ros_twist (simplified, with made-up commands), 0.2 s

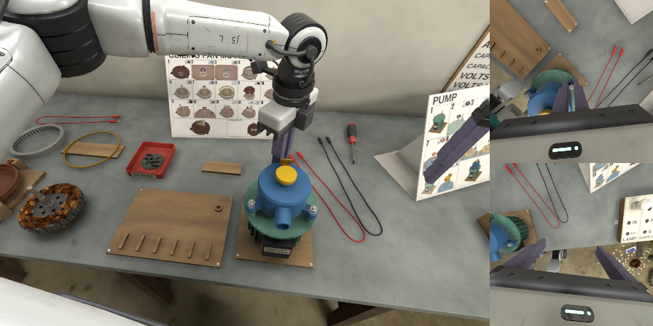R 441 -287 278, 0 0 -100, -11 -99 0, 128. L 503 32 182, 0 0 -100, 90 -44 0, 12. Base. Head 15 48. Camera 146 21 560, 65 17 -74, 26 -97 0

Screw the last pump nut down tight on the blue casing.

right_twist: {linear: {x: 0.000, y: 0.000, z: 0.000}, angular: {x: 0.00, y: 0.00, z: 0.00}}
right_gripper: {position: 0.128}
left_twist: {linear: {x: 0.014, y: -0.012, z: 0.000}, angular: {x: 0.00, y: -0.02, z: -1.97}}
left_gripper: {position: 0.000}
cmd_vel: {linear: {x: 0.000, y: 0.000}, angular: {z: 0.00}}
head: {pan: 0.00, tilt: 0.00}
